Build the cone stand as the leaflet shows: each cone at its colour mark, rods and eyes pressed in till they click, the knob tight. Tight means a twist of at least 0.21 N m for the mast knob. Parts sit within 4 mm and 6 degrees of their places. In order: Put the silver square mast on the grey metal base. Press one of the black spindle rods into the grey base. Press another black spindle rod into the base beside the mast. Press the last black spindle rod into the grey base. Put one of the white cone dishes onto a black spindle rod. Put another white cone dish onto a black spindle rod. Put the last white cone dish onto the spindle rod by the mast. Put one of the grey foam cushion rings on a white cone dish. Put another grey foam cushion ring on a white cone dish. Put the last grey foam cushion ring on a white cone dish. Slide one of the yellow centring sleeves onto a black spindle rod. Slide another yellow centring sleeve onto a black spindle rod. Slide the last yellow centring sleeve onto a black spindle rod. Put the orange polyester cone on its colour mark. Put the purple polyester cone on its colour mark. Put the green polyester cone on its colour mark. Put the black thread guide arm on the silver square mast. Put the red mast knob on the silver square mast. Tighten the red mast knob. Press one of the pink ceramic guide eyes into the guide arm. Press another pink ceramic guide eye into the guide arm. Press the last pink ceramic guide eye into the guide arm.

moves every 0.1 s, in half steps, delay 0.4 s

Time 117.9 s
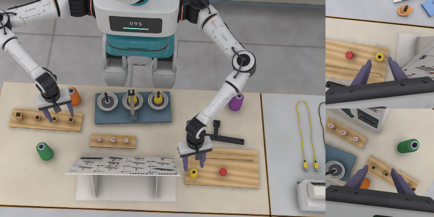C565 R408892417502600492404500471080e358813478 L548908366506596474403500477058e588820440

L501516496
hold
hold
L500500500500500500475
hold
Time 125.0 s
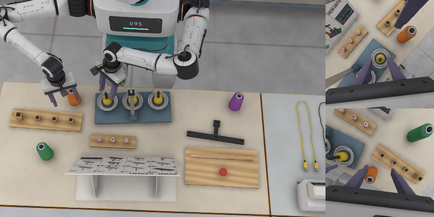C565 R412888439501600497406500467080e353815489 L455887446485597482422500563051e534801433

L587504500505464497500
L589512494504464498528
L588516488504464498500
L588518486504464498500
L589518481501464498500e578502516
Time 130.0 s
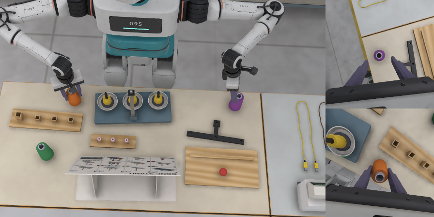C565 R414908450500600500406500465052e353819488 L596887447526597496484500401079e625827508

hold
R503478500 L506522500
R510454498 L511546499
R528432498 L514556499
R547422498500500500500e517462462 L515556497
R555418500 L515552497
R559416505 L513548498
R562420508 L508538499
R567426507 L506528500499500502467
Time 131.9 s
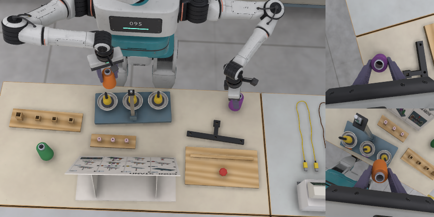C565 R461866451499600500406499465051e387790454 L601908446525597496484500401052e625826509

R601506489e596502482
R600506488e594508488
R587512490e582512493
R570516491e565514497
R541524492e537514497
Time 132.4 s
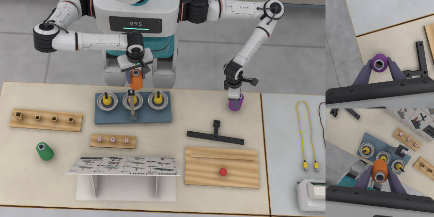C565 R489865449499600501406499465051e416786444 L601908446525597496484500401052e625826509

R515528494
R503518497
R498506499
hold
hold
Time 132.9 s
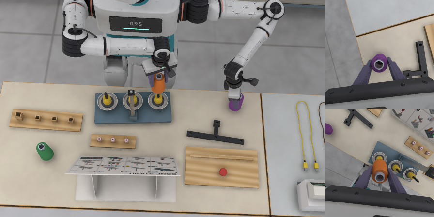C565 R511870447499600500406500465051e437789442 L601908446525597496484500401052e625826509

R498510499
R497522497
R498530499
R501534498
R500548500
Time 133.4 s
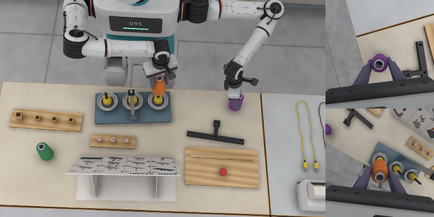C565 R511872447500600500406500465051e437790441 L601908446525597496484500401052e625826509

R500558500
R500562500
R500558500
R500546500
R500532500500500500517e507510498
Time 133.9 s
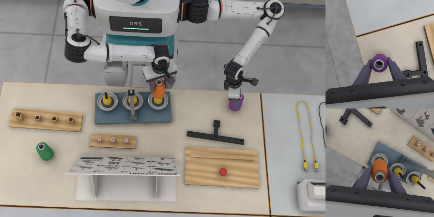C565 R510883447500600500406500465051e439796439 L601908446525597496484500401052e625826509

R500516500
hold
hold
hold
hold
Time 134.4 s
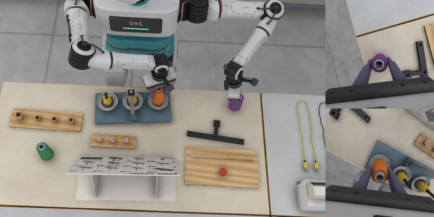C565 R510896447500600500406500465051e441801438 L601908446525597496484500401052e625826509

R500478500 L494482500
R500456500 L484466497
R499448502500502500500 L461454493
R496446499498504499500 L437446488
R478440495496512499500 L418444485
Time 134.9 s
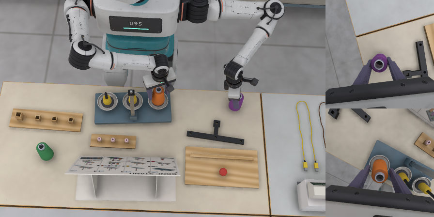C565 R511894447500600500406500465068e441800438 L601907446525597496484500401052e625826510

R455436494496520499500 L409444486
R430450490496524499500e425456515 L408446488
R406470484493526499500 L407448486500502500500
R396486480493526499500 L405448488
R395498479494526500500 L404450489e447446402
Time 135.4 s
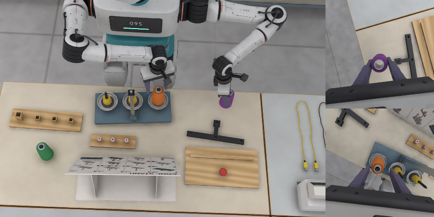C565 R506878446501600497404500473068e433791440 L582892443526597496484500401052e624819492

R394506476496524502500 L404452489500502503500e436442412
R394510473496524502512 L403452491e427444419
R395512469496524502500 L401454493502504501500e421448426
R398514463493524502500 L400458497500504500500e416454432
R401516458493526502500 L401460500499506502500e412456443
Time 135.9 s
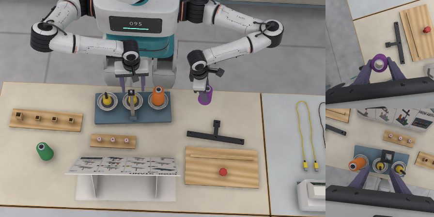C565 R481874441501600491400501496068e411785445 L559879440526596495483500402052e614808469

R404514453495526503500 L400464504500508503500e409462452
R407514445495526503500 L397468507502508501500e404466458
R410514439495526503500 L397472510500508500500e399468464
R412514436495526503500 L396478514499510502500e400474473
R415514433495528503500 L396484517500512503500e399482480
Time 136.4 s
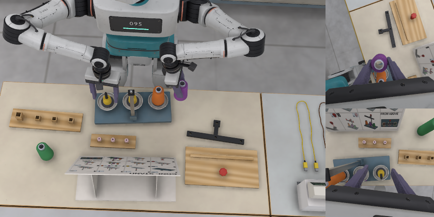C565 R449878429497599486402501522080e381790457 L528866440526597494477500403052e586791446

R416514432495528503500 L396496517502514501500e395490485
R416514432495526503500 L396506517499514502500
R415514433495526503500 L406524512499512502500
R414514435493526505500e492512504 L421538507500512503500
R412514436493526505500e498508499 L452544501500510503500
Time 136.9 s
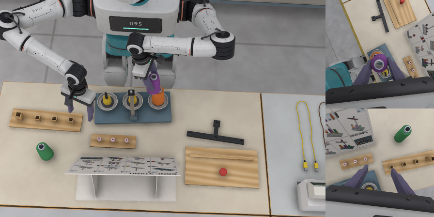C565 R425882411492598483412500547080e371796464 L499861444525596492467501405052e556785439

R415512439496526505500 L484542497
R428510449496522505500 L498526499
R447508460495516503500
R473504477497508503500
R492500491499502502500
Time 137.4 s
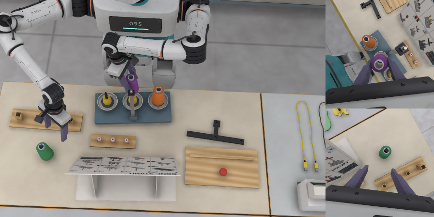C565 R403886395485597482425500566080e369799465 L482870446524597490459500409052e538789437

hold
hold
L500510500
L502522501
L502530501
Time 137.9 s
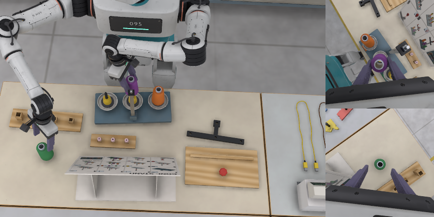C565 R393888388481597483432500573080e370802463 L482872446523597489459500409052e538790436

L502534501
L500548500
L500560500
L500562500
L500558500500502500500
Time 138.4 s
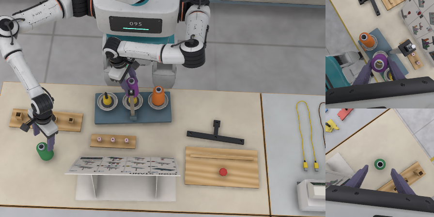C565 R393887388481597482432500573080e370802463 L482878446523597489459500409052e537793435

L499546502
L500532500500500500516
L500516500
hold
hold
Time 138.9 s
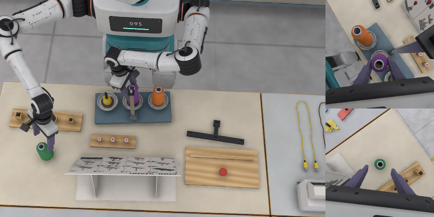C565 R393887388481597482432500573080e370802463 L482894446524597489458500409052e533802433

hold
hold
hold
hold
R497522497 L496478502
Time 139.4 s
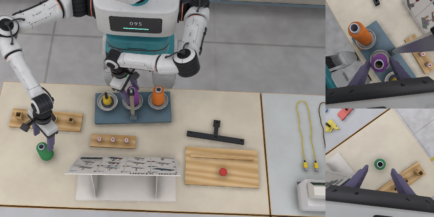C565 R393887388481597482432500573080e370802463 L482896446524597489458500409068e533803433

R492546494 L489458504
R489556491 L488450505500498500500
R489556491 L491448508500492500500
R491552492 L505440510500480503500e515462510
R491548492e501536490 L522436511500470503500
R494538492e498540493 L546448508502466501500
R494528495500502500466 L567464504502464501500
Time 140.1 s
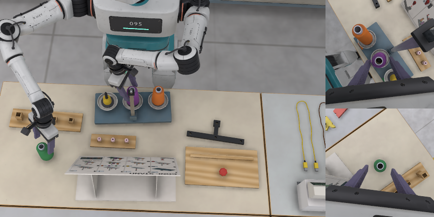C565 R391897386481597483432500573080e371807460 L480887447524597490460500408068e533798434

R497514497 L582478499502462501500
L589490494502462501472
R500500500 L588502488500464500500
L587512484500464500500
L583518479500462500500
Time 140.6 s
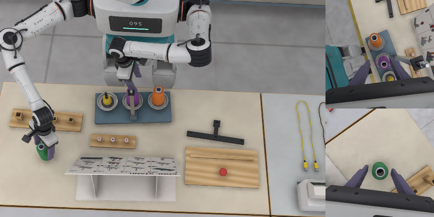C565 R389908385481597483432500573080e371814458 L489874449523597496485499401068e545790436

R500500500500500500491 L580522476500462500500
L577526474500464500500e580518529
L576528470499464502500e577518533
L574530468499462502500
L571534469499462502500
